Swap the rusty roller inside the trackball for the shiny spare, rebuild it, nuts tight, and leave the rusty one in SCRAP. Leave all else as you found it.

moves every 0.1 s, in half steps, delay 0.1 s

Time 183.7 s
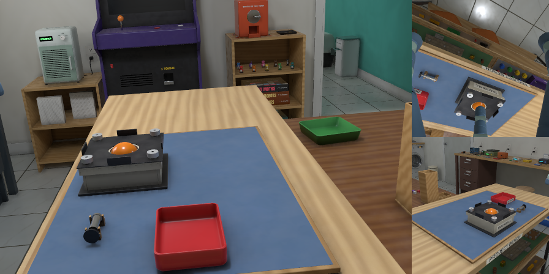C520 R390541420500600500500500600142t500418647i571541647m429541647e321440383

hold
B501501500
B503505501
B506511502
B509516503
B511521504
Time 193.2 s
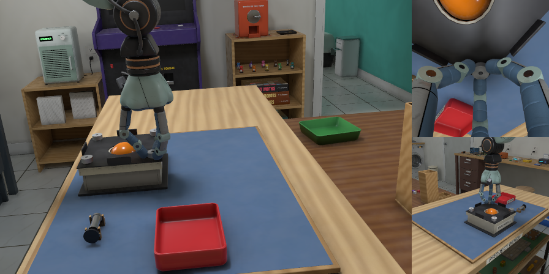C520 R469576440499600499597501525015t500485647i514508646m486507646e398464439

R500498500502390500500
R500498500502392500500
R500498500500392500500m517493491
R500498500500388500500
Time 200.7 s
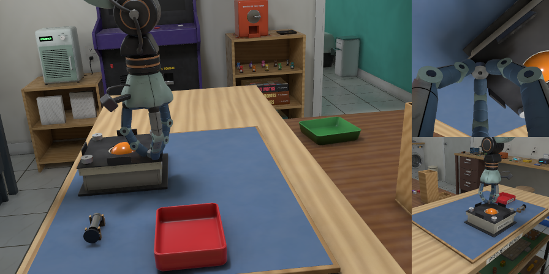C520 R469576440499600500451500587016t500484647i513508646m486508647e398464439

R500500500500396500500
R500500500502404500500
R500500500502440500500i492491494
R500500500500478500500
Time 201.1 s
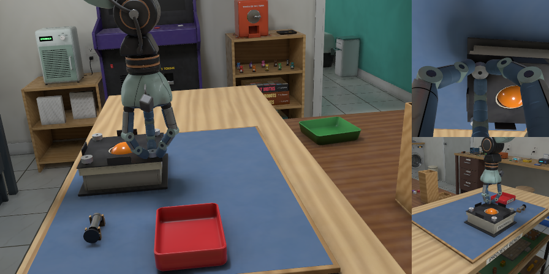C520 R469576440499600500404499529016t500484647i513508646m486508647e398464439

Rt500508496i493492496m509493495
Rt500507497i495494497m507494497
R500500500500502500500t500505498i496496498m505496498
R500502500500504500500t500502499i498498499m502499499
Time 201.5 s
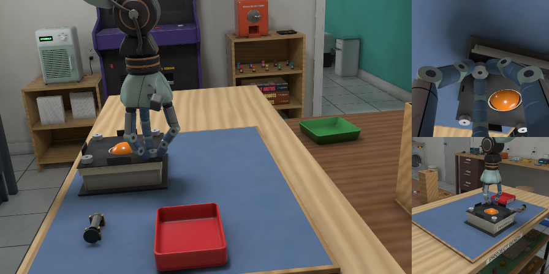C520 R469576440499600500402499519016t500484647i514508646m486508647e398464439

R500502500500512500500t500499500i501500500m499500500
R500502500500546500500t500497500i502502500m497501500
R500500500500582500500t500496500i503502500m496502500
R500500498498600500500
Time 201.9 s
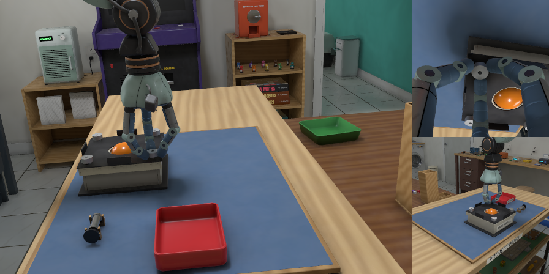C520 R469576440499600500406499535020t500482647i516508646m484509647e398464439

R502500500498604500500i501500500
R502500500500602500500i501500500
R500500500500602500500
R498500500500604500500i501501500
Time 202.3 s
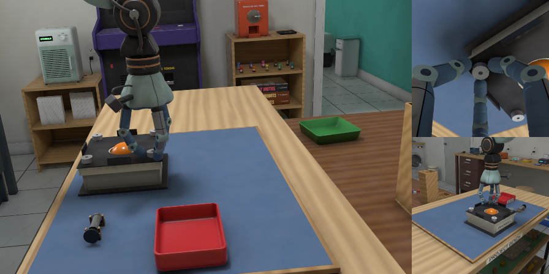C520 R469576440499600499457500590026t500479647i517510646m482511647e398464439

R500500500500602500500
R500500500500602500500
R500500500500604500500
R500500500500604500500t500500499
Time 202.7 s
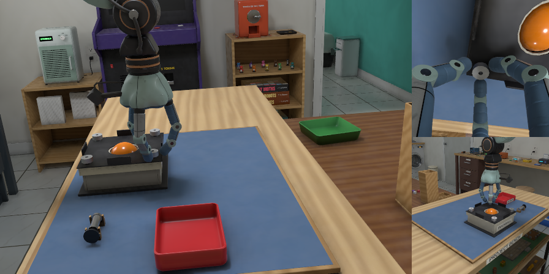C520 R469576440499600500533501594026t500479647i518510646m481511647e398464439

R500500500500604500500
R500500500500602500500
R500500500500602500500
R500500500500602500500
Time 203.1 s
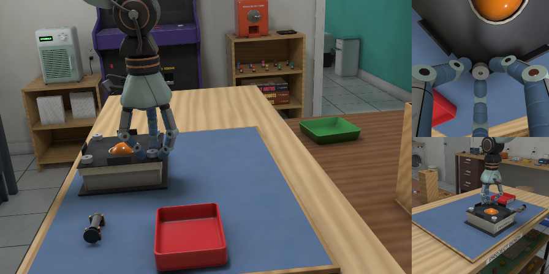C520 R469576440499600500590501543026t500479646i518511646m481511647e398464439

R500500500500604500500
R500500500500604500500
R500500500500602500500
R500500500500602500500
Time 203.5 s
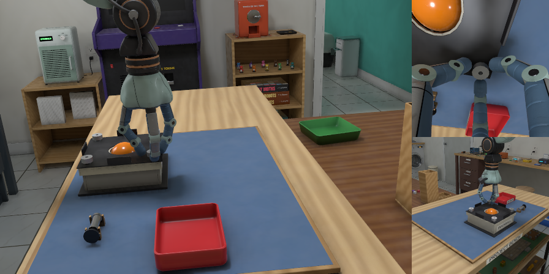C520 R469576440499600500594501467026t500479646i518511646m481511647e398464439

R500500500500604500500
R500500500500604500500
R500500500498604500500
R500500500498602500500
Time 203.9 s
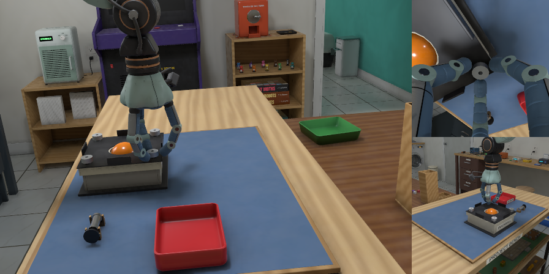C520 R469576440499600500544500410026t500479646i518511646m481511647e398464439

R500500500500596500500
R500500500500560500500
hold
R500500500500502500500
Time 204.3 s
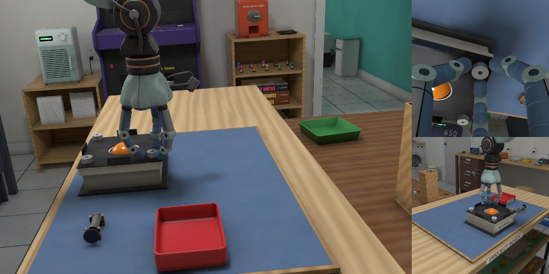C520 R469576440499600499481499402026t500479646i518511646m481511647e398464439

hold
Rt500504500i496498500m505497499
hold
Rt500504500i496498500m505497499
Rt500504500i496498500m501500500
